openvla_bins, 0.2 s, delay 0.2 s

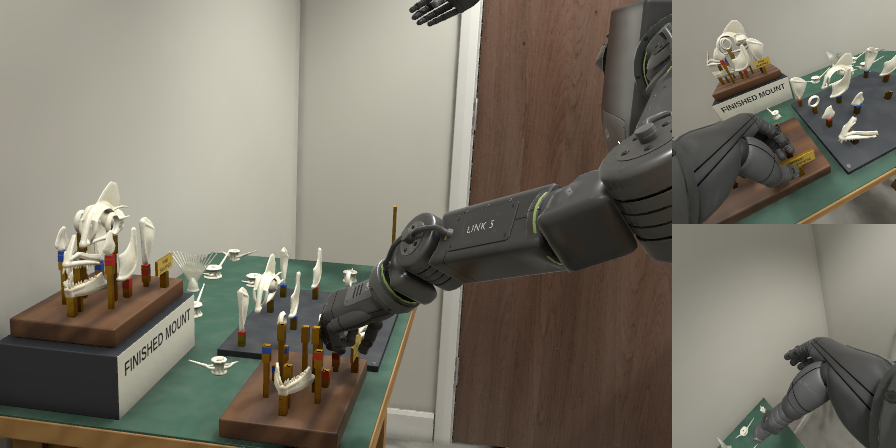R 170 -410 1479, -81 56 -19, -30 -11 95, 81, tips 13 -10 103, 18 89 104, 3 90 105, -11 90 102, -24 88 86. L 21 151 982, 2 79 61, 98 11 -18, 14, tips 12 -26 105, 20 -53 106, 5 -53 105, -8 -34 54, -18 -34 47. Base. Camera 424, 3 -97 -22

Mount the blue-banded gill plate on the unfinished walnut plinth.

128 128 128 128 128 128 255 128 128 128 128 128 128 128 128 128 128 128 128 128 128 128 121 107 147 128 128 128 45 128 128 128 128 128 128 128 128 128 128 128 128 128 129 129 128 128 128
